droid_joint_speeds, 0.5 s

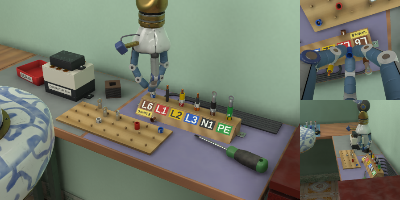R joints -5 42 -8 103 10 37 -60, 525 -12 816, -1 0 -100, 64 77 0, 11, tips 0 -14 146, 11 6 146, -12 7 147. Torso joints 519. Base. Camera -151 -544 1243, 69 54 -48, 62 -78 1

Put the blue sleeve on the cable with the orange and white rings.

[0.34, 0.25, 0.01, -0.57, -0.03, 0.31, -0.46, 0.94, 0.000, 0.000, 0.000, 0.002, -0.001, 0.000, 0.000, 0.000, 0.000, 0.002, 0.000, 0.000, 0.000]
